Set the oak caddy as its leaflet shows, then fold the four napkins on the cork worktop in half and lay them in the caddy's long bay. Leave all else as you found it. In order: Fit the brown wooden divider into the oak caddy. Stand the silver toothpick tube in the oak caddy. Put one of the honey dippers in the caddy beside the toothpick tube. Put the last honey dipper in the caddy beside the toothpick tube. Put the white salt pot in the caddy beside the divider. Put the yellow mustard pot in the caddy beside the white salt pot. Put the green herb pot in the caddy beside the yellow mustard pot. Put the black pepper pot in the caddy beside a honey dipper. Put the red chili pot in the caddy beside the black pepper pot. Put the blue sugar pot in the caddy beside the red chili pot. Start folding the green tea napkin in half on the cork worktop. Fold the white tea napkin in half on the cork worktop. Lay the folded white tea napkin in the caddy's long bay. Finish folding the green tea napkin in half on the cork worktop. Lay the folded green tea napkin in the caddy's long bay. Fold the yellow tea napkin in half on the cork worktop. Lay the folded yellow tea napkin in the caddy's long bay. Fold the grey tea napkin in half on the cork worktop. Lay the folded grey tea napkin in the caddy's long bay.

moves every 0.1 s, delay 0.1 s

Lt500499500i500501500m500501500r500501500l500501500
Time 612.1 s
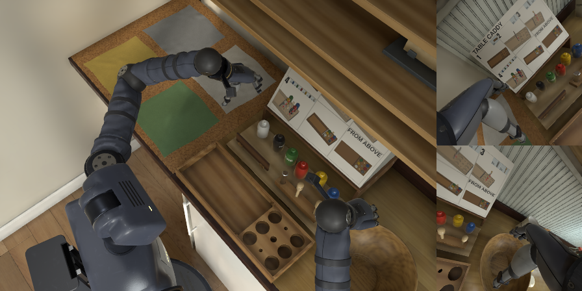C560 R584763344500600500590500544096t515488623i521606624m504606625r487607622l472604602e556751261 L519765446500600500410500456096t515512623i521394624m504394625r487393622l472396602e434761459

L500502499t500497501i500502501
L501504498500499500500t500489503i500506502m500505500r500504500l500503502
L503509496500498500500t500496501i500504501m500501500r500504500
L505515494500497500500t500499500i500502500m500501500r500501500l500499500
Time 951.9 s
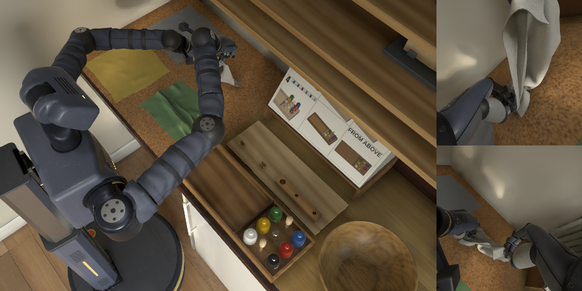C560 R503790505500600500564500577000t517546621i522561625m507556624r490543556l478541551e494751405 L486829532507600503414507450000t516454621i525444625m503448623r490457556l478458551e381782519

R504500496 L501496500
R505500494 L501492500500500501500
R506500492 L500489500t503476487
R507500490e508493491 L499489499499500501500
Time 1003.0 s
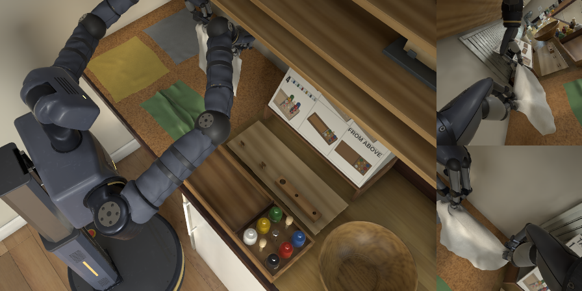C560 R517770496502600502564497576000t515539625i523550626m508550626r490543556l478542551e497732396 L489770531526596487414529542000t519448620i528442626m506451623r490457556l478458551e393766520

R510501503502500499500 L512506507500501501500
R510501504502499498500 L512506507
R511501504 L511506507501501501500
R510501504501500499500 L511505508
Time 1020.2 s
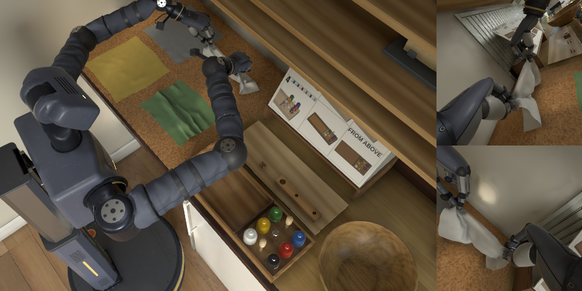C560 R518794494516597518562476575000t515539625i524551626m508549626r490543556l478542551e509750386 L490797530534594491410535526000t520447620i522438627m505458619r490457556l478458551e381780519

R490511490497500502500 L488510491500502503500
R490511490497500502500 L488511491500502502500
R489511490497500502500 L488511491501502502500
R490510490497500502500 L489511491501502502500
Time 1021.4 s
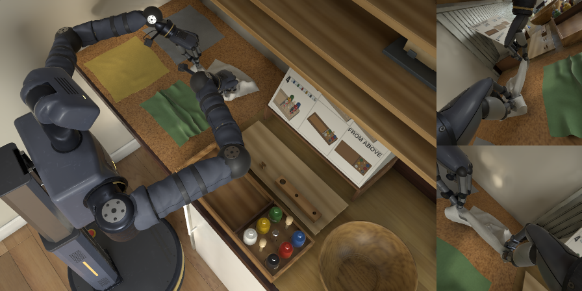C560 R505808482508599509564488576000t515539625i524551626m508550626r490543556l478542551e511754383 L477810519525596491409527532000t520447620i522437627m505460618r490457556l478458551e367781519

R497504496 L496504498
Lm500501499
hold
L499500500
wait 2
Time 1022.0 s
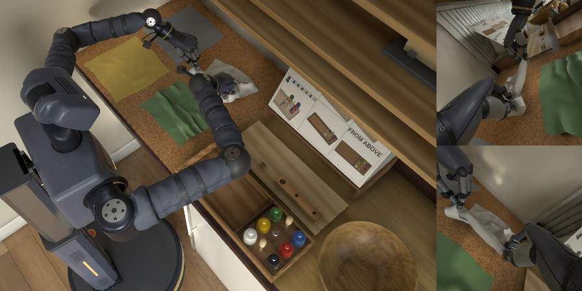C560 R504809482507599508564489576000t515539625i524551626m508550626r490543556l478542551e511754382 L476811518525596491409526532000t520447620i522437627m505459619r490457556l478458551e366782518

R501502499 L499501500
R501504500499500501500 L499502500501501500500
R502507500 L499504500
R503509500499500501500 L499506500500501501500
R504512501498500501500 L499508500500501501500
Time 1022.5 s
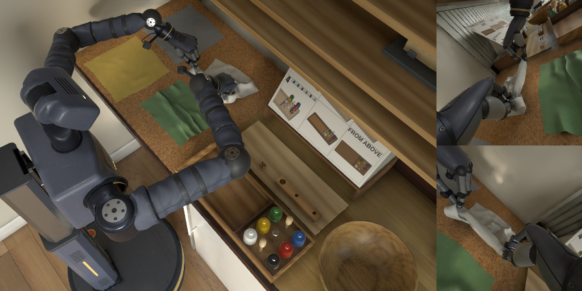C560 R504811482506600507564490576000t515539625i524551626m508550626r490543556l478542551e511756383 L476812518525597491409526533000t520447620i522437627m505459619r490457556l478458551e367782518

R504514502498499502500 L499508500500502501500
R505513503498500502500 L499508501501502501500
R507511503498500501500 L501507502
R509508505498500501500 L504505504501501501500
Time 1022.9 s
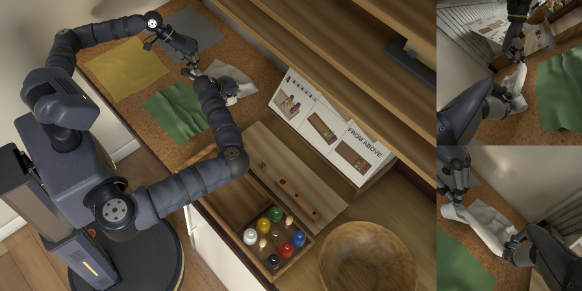C560 R506816483504600505564493577000t515539625i524551626m508550626r490543556l478542551e511758384 L476815518523597491410525536000t520447620i522437627m505459619r490457556l478458551e367783518

R511504506498500502500 L507502506500502502500
R513500508 L509501508500502502500
R514499510498500501500 L511500509501501502500
R515499510498500501500 L511500510501501502500
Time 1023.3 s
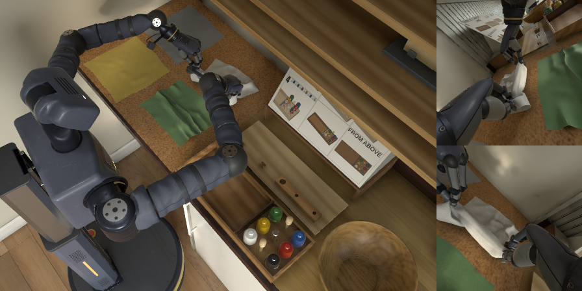C560 R511818486502600502564497577000t515539625i524551626m508550626r490543556l478542551e509759388 L479817521521597491410523538000t520447620i522437627m505459619r490457556l478458551e374784518

R515498510499500501500 L511500511501502501500
R515500510 L511501511501502501500
R516501511 L512502511501501502500
R517502511499500500500 L512504511501501502500
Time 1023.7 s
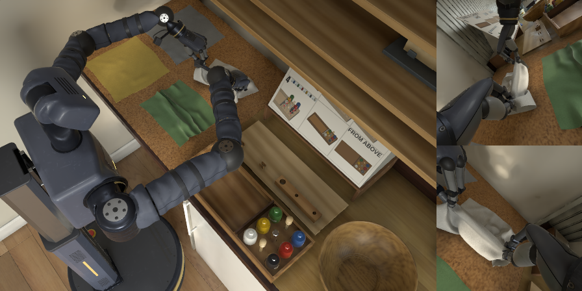C560 R516817491501600501564499577000t515539625i524551626m508550626r490543556l478542551e507760391 L484817525519598491411521540000t520447620i522437627m505459619r490457556l478458551e380785518

R517503511 L512505511502502502500
R516504511500500500500 L512506511
R516504511 L511506510501501502500
R516505510501501499500 L511506510501501502500
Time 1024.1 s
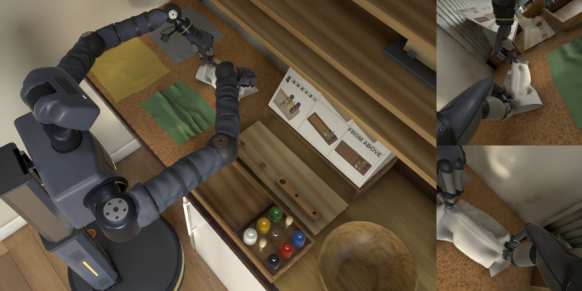C560 R522819496500600500564500577000t515539625i524551626m508550626r490543556l478542551e503762396 L489819529517598492411518542000t520447620i522437627m505459619r490457556l478458551e389785517

R516506510 L511506510502501502500
R515506509501501499500 L510507509502501502500
R514506508501501499500 L509508508501501502500
R512506507501501499500 L507507508501501502500
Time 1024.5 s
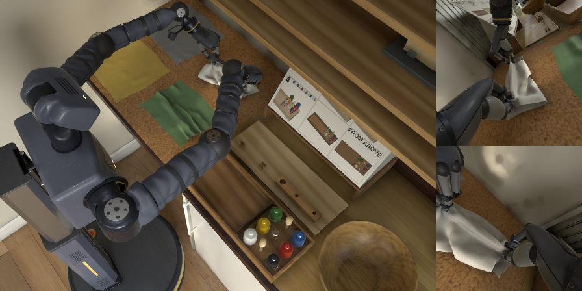C560 R528821500500600501565499576000t515539625i524551626m508550626r490543556l478542551e497765402 L494822533514599493412516544000t520447620i522437628m505459619r490457556l478458551e397785515

R510506506501501498500 L505507507502501502500
R508505504501501498500 L504506505
R506505502501501499500 L502505504501501501500
R505503501501501499500 L501504503
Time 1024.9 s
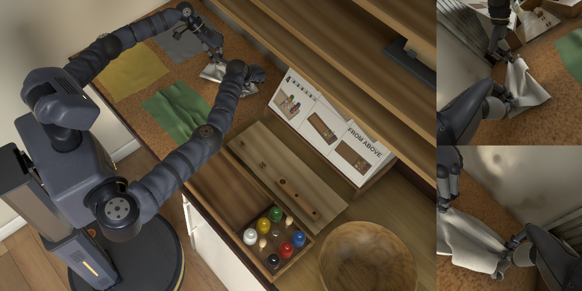C560 R532824504502600502566497575000t515539625i524551626m508550626r490543556l478542551e492767407 L497824535512599494412513545000t520447620i522437628m505459619r490457556l478458551e404784513

R504502500 L500503502
hold
hold
R502499499
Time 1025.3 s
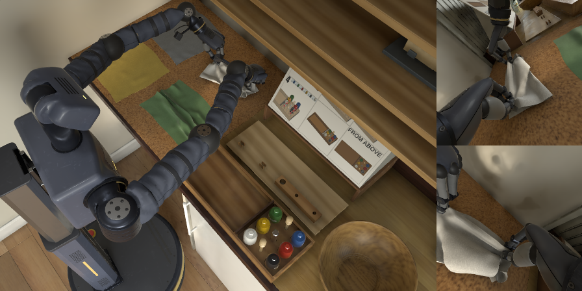C560 R533825504502600503566496575000t515539625i524551626m508550626r490543556l478542551e491768408 L498825536511599494412513546000t520447620i522437628m505459619r490457556l478458551e405784513

hold
hold
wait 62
R501497498 L497499500
R499495496 L496497499
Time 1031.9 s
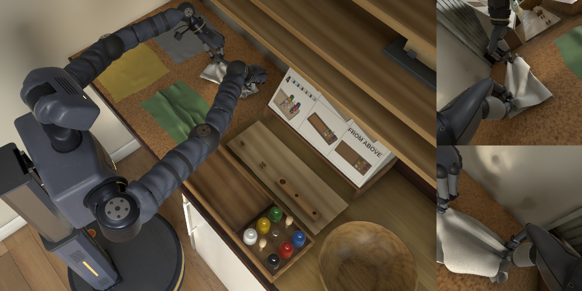C560 R532825504502600503566496575000t515539625i524551626m508550626r490543556l478542551e491768408 L498825536511599494412513546000t520447620i522437628m505459619r490457556l478458551e405784513

R495492493 L493494496
R492489491 L489491494500499499500
R490486489500499500500 L487488493499499498500e475499507
R488484488500498500500 L485487492499499498500
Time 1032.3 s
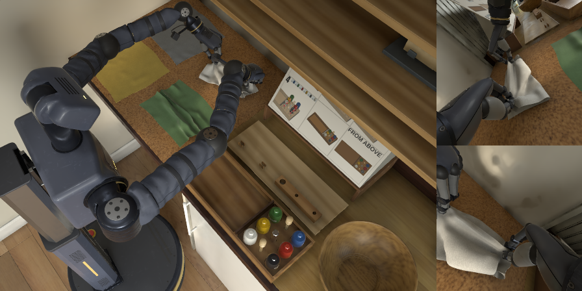C560 R529821501503600503566496575000t515539625i524551626m508550626r490543556l478542551e498764402 L495822533513599494412515545000t520447620i522437628m505459619r490457556l478458551e398784515

R487485487 L485487491499499499500
R488485487500499500500 L485488490499498499500
R487488486500499500500 L485489490499499499500
R486490486 L484492490499499499500
